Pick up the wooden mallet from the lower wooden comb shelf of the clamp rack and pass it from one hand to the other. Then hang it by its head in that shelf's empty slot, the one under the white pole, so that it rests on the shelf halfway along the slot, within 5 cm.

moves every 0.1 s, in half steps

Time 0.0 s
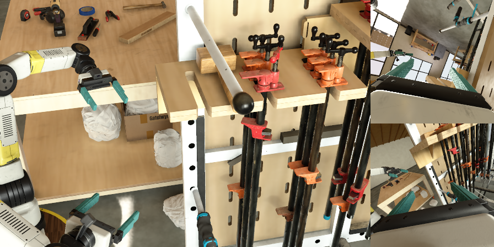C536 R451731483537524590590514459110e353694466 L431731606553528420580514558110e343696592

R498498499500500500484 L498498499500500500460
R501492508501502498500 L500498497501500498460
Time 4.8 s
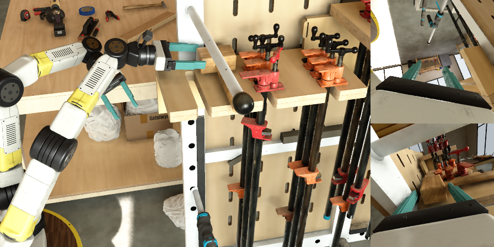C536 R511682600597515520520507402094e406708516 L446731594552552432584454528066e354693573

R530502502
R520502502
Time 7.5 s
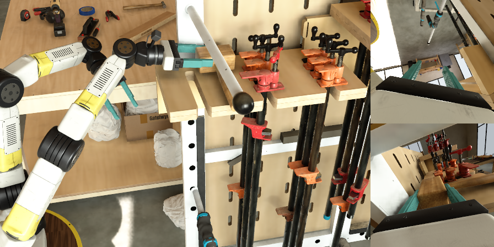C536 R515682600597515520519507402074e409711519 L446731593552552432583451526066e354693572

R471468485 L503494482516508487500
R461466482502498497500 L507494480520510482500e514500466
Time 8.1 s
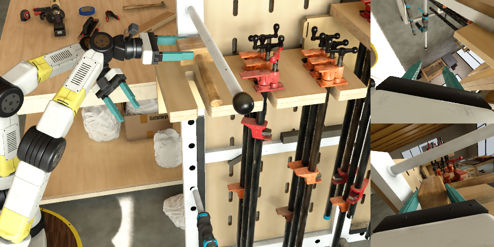C536 R499671593597511522521512403074e399703509 L450729587556557439572430501066e357693560

R423464463507498497500 L509490477524512476500
R424466462508500496500 L507490476523512477500e503504461
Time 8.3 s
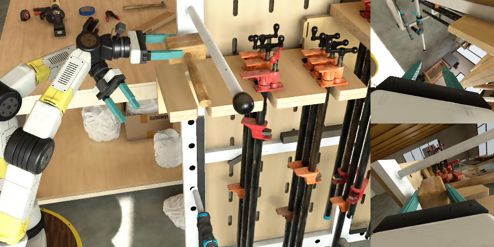C536 R490667590597510523521515403074e394699503 L451728585558557442565424491066e357693556

R424468462508500496500 L507488476523512477500
R425470460510500497500 L507488476524512476500
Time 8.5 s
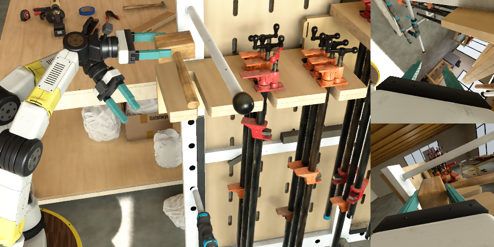C536 R484665586597508523521517404074e387696497 L452727583560557444559421483066e357693551

R425472457514500500500 L504488476524512476500
R429474455520502502500 L504488476524512476500
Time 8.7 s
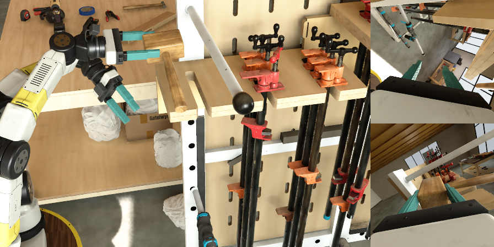C536 R474662581597507523521525405074e381694492 L453726580563556447548418470066e356694547

R439480455525504503500 L504486476524512476500e496506468
R452486457527504504500 L503488478522512476500e497506469
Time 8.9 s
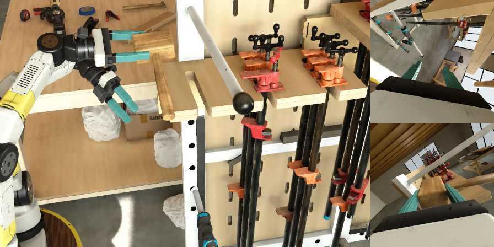C536 R468660576597506523519535408074e375693487 L453724577566555449539417461066e356694543

R467492460525504506500 L504488476523512474500
R478496462527504507500 L504486476523512474500
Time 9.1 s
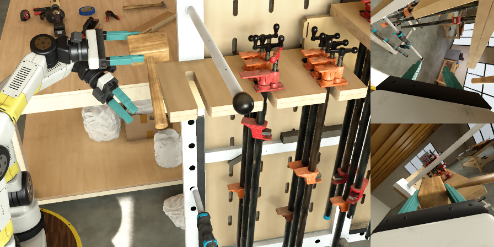C536 R465660572597507522516545412074e370692484 L454723575569552450528417452066e355695539

R486500468527504507500 L503486475523512474500
R491502471527504507500 L502486477523512474500
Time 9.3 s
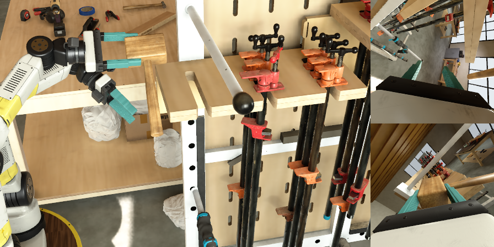C536 R464660569597508521514555418074e367692481 L455722572572550451518419443066e353696537

R497504473527504507500 L502486477523512474500e491508474
R501504474527506507500 L500486476521512473500e492508473
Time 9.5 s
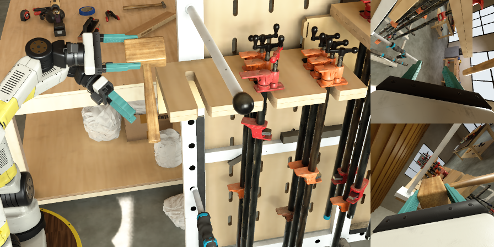C536 R464661566597509521511564424074e365692480 L455720570574547452507423436066e352697534

R503506475526506508500 L500484476521512473500
R503506475526504508500 L500484476521512473500
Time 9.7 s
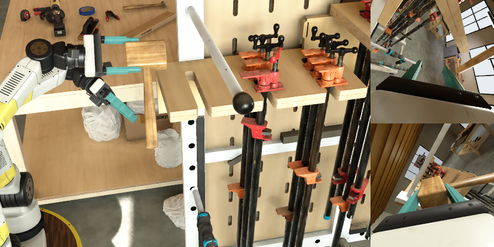C536 R465662563597510520506572431074e363692479 L456718567577543452496429430066e350697531

R501506474527502507500 L500484476521510473500
R503506475527502507500 L499484477521510473500e488508479
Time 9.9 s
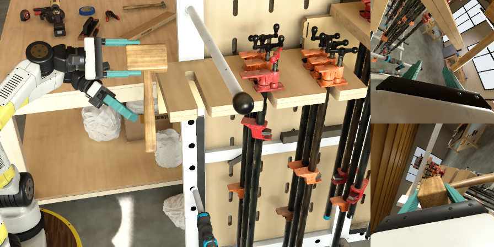C536 R465663560597511520504579439074e361692477 L456717564579539453486436425066e348698529

R503504475527502507500 L500484476521510473500e489508480
R504504473527502507500 L500486476521510473500e488506482
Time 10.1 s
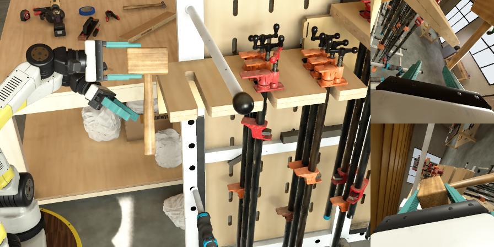C536 R466664558597512521501585448074e359692476 L456715562581534452477444421066e347699526

R503504475529502508500 L498484474521510473500e487506484
R503504475529502508500 L497484476519510472500e487506484
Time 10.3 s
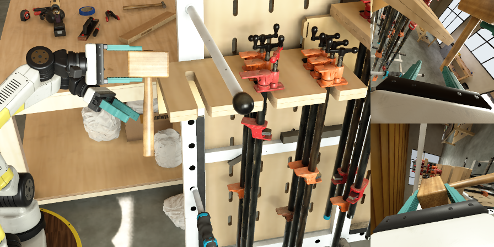C536 R467664556597513521498590456074e357693475 L456714560582531452470451418066e345700524

R503502475527500507500 L497484476519510469500e488506486
R503502475527500504500 L497484476521508471500
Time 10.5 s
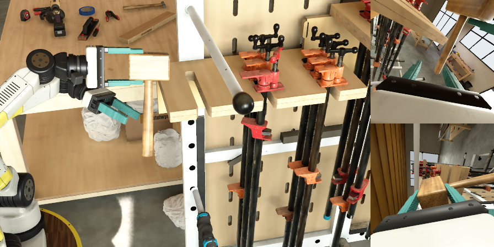C536 R468665552596513523495595468074e354693473 L456712557584523451460464416066e344700523

R500500478524500504500 L497484476518508474500
R501498481521500505500 L496486478514508476500
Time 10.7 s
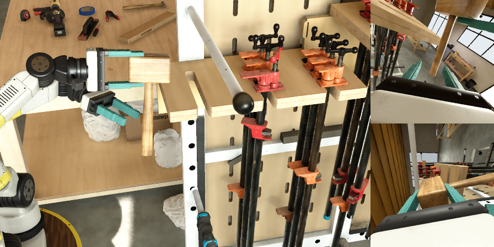C536 R468665550596513525492597477074e352693472 L456710554584519450455474415066e342701521

R502498487516500501500 L496490485511504481500
R500500490512500501500 L497492490509502487500
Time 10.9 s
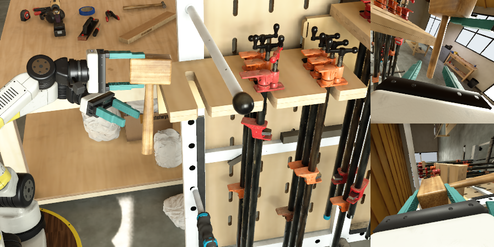C536 R469666549596513525492598482074e351693471 L456710552585515449452480414066e341701521

L496494495505502493500
hold
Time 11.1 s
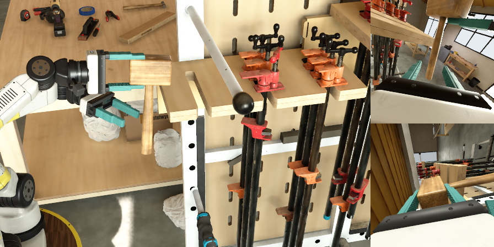C536 R469666548596513525491598484074e350694471 L456709552585514449451482415066e340701520

R497496500501500498500
hold
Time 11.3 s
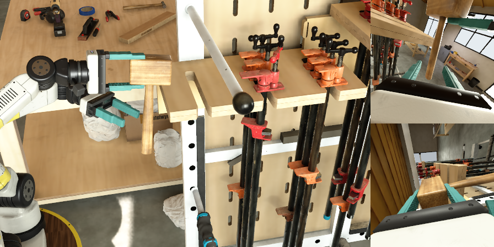C536 R469666548596513526491598484074e350693471 L456709552585514449451482415066e340701520

hold
hold
R496498502
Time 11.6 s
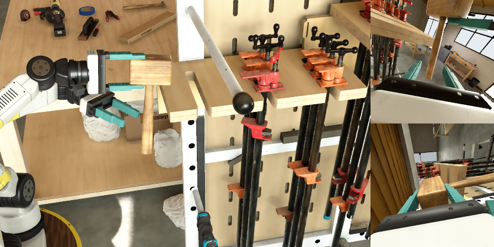C536 R469666548596513526491598484074e350694471 L456709552585514449451482415066e340701521

R495498504 L498500503
hold
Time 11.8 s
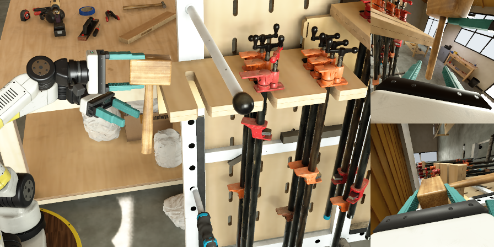C536 R468666549596513526491598484074e350693471 L456709552585514449451482415066e341701521

R496496502
hold
hold
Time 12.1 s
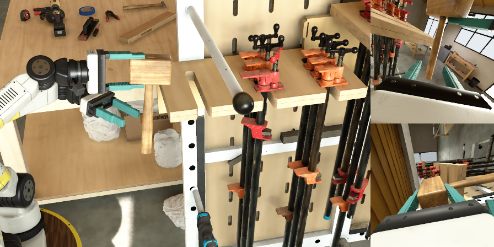C536 R468666549596513526491598484074e350693471 L456709552585514449451482415066e341701521

L510500492e510500497
L525504481e514500498
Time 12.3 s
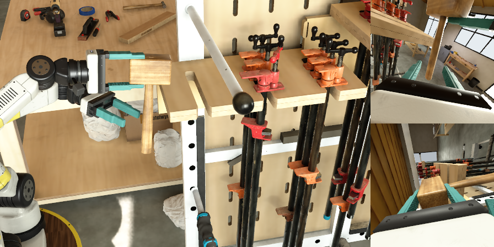C536 R468666549596513526491598484074e350693471 L457709552585514449451482415066e341701521

L541506473e516500501
L550506467e519498504
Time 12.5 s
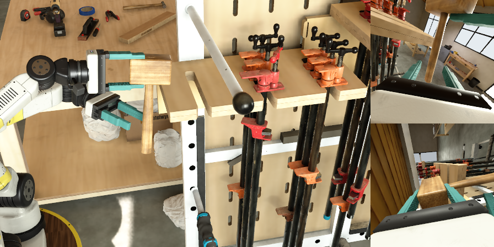C536 R468666549596513526491598484074e350693471 L460710549585514449451482415066e343701521

L552508463e522498503
L548508466500500500500e523500502
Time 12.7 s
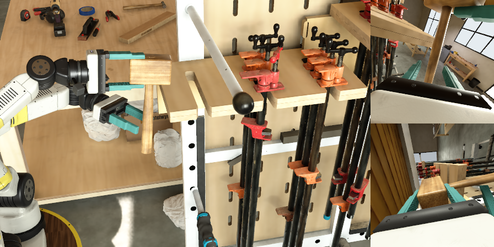C536 R468666549596513526491598484074e350693471 L468711545584515448451482415066e345701521

L537506475e520500502
L523504484e515500503
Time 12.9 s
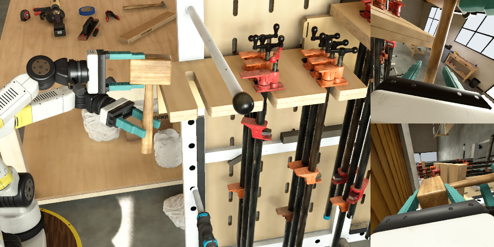C536 R468666549596513526491598484074e350693471 L472712542584515448451482415066e347701521

L509500491e509500501
Le504500501
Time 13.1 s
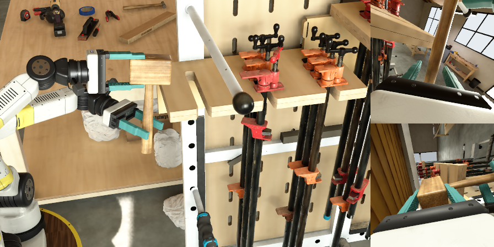C536 R468666549596513526491598484074e350693471 L474712541584515448451482415066e348701521

hold
L497498500500500500460
L497498500500500500460
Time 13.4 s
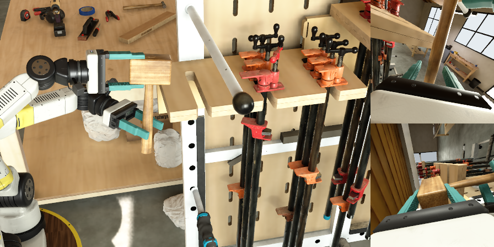C536 R468666549596513526491598484074e350693471 L475712540584515448451482415066e348701521

L497500500500500500460
hold
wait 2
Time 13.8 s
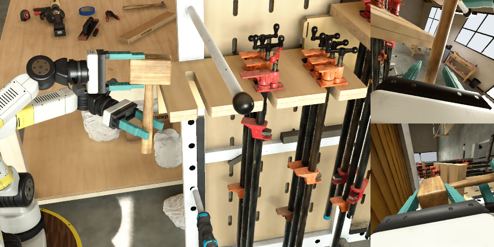C536 R468666549596513526491598484074e350693471 L475713540584515448451482415064e348701521

L497498500500500500460
L497498500500500500460
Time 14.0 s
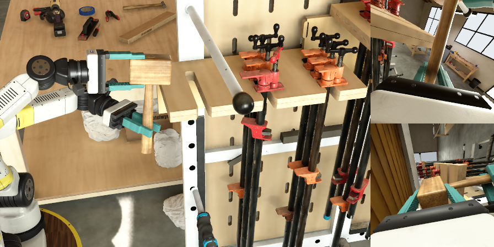C536 R468666549596513525491598484074e350693471 L475713541584515448451482415028e348701521

L496498499498500499490
R497498500501498498500 L496498499498500499490
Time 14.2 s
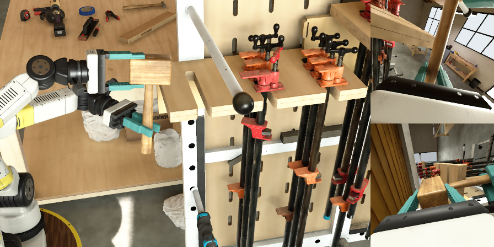C536 R468666549596513525491598484074e350693471 L475713541584515448451482415029e348701521

L497498500500500500490
hold
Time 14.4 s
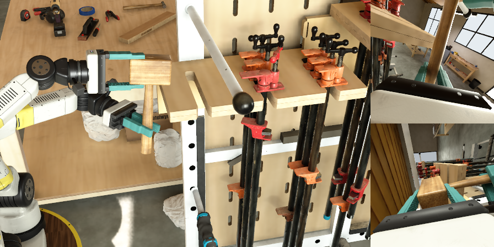C536 R468666549596513526491598484074e350693471 L475713541585514449451481415028e348701521

L496498499500502500500
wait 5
R497498500501500498531
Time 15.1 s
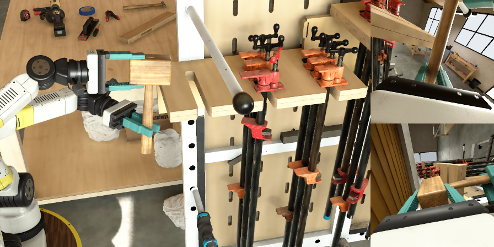C536 R468666549596513526491598484074e350693471 L474713540584514448451481415028e348701521

hold
hold
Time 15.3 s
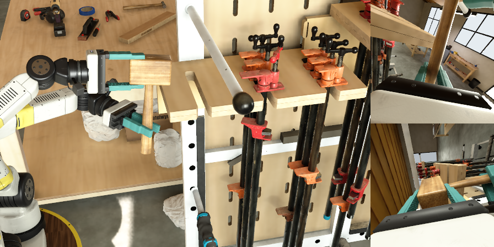C536 R468666549596513525491598484074e350693471 L474713540584514448451481415028e348701521

R497498500501498498500
hold
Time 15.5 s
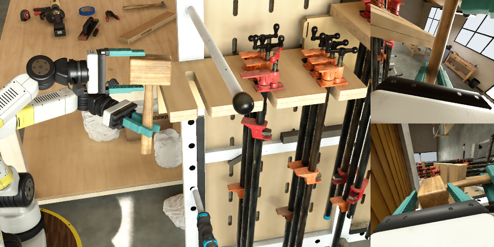C536 R469666549596513526491598484102e350693471 L474713540584514448451481415028e348701521

hold
R487498498
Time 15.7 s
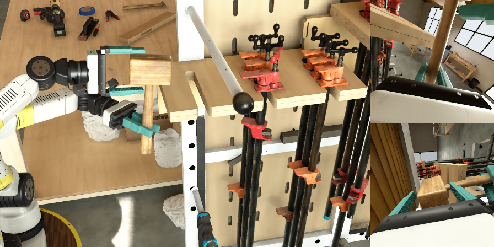C536 R469666549596513526491598484105e350694471 L474713540584514448451481415028e348701521

R470496494
R448492488
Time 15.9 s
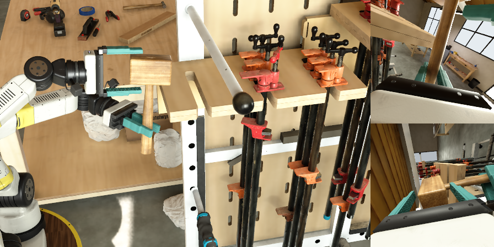C536 R466666548596512526491598484105e348694470 L474713540584514448451481415028e348701521

R428488481
R420488478 L499500494
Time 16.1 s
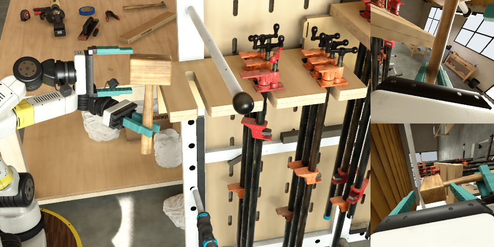C536 R458664546596512526492598484105e343695467 L474713540584514448451481415028e348701522

R419490480 L501504481504498498500
R429490482 L508512464505496496500e498518464
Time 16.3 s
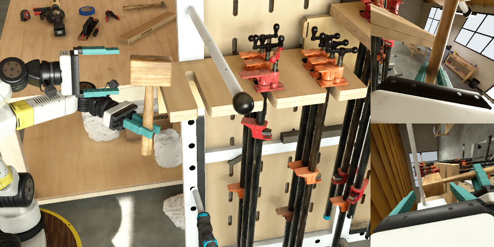C536 R450663544596512526492598484105e338697464 L475713539584514448451482415028e348702520

R445492484 L515518447507494497500e500526451
R467496491 L532526440507494497500e508530450
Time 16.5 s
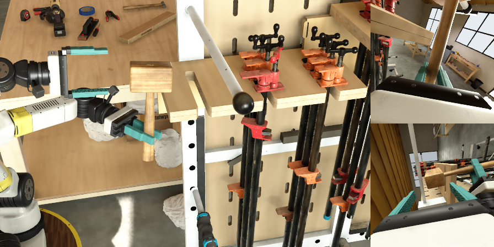C536 R444662542596512526492598484105e334698462 L477716533586515450452484413028e347704515

R484498499 L551530438511492495500e524532448
L572532453512490494500e544534455
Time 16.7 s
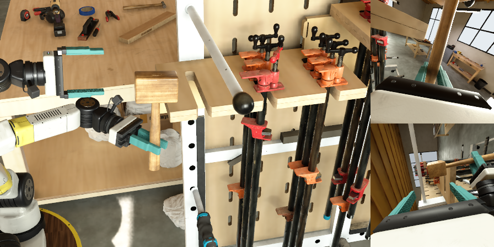C536 R442662541596512526492598484105e333699462 L483719526587515453455488412028e350708509

R497498500 L587530473511490495500e566530468
L596524496509490494500e583526482
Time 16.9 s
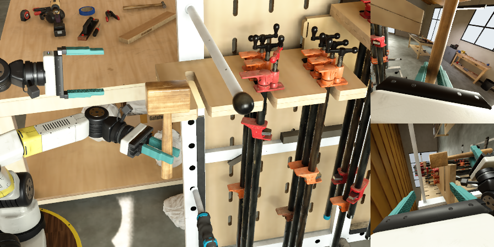C536 R442662541596512526491598484105e334699462 L493723522589516457458492410028e357711506

L598516517509492494500e591524495
L588512528506494495500
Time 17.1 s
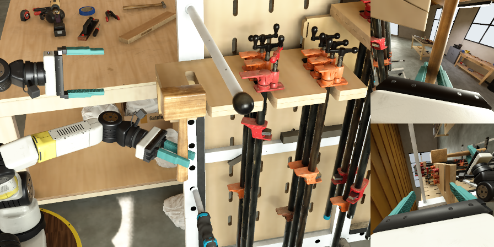C536 R442662541596512526491598484105e333699462 L504726523590516460460496408028e367714505

L575506533503494495500
L555502529503494495500
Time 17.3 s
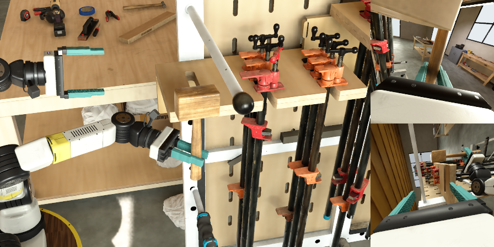C536 R442662541596513526491598484105e333699462 L513727526591515462462498407028e375716506

L537498524
L520496517
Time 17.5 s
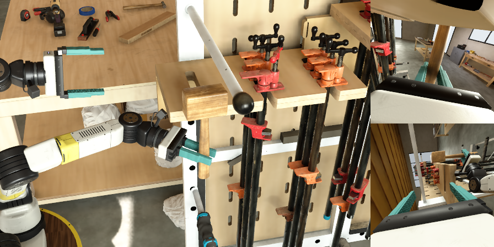C536 R442662541596513526491598484105e333699462 L518727528592515464463499407028e380717507

L506496509501500498500
hold
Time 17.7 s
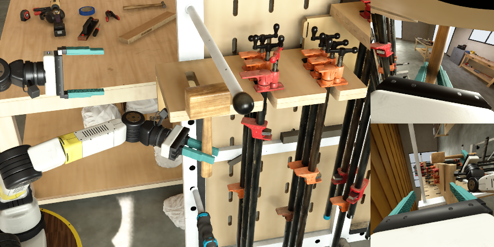C536 R442662541596513526491598484105e333699462 L519728529592515464463499407028e381717508

hold
hold
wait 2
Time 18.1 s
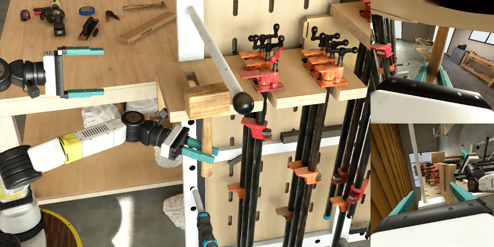C536 R442662541596513526491598484105e333699462 L519727529592515464463500407028e381717508

R498500503 L498494503
hold
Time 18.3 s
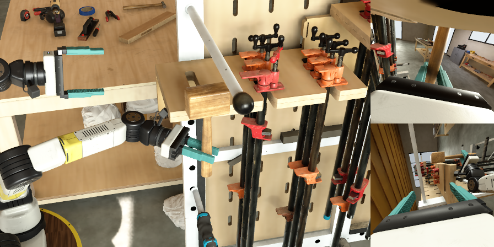C536 R442662541596512526491598484105e333699462 L519727529592515464463500407028e381717508

hold
hold
